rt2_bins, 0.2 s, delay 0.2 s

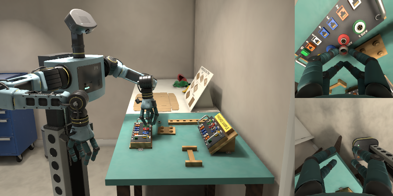R 364 -390 111, 0 0 -100, -99 11 0, 38, tips 18 -27 131, 19 27 131, -19 26 131, -19 -26 131. L 405 106 84, 10 -3 -99, 29 96 0, 20, tips 18 17 131, 19 -19 131, -19 -7 131, -19 6 131. Base. Camera 951 -1045 561, -42 87 -26, 90 43 -3

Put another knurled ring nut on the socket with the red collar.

0 128 128 128 128 128 128 169 128 128 128 128 128 128 128 128 128 128 128 128 128 128 127 128 128 128 241 128 128 128 128 128 128 128 128 128 128 128 128 128 128 128
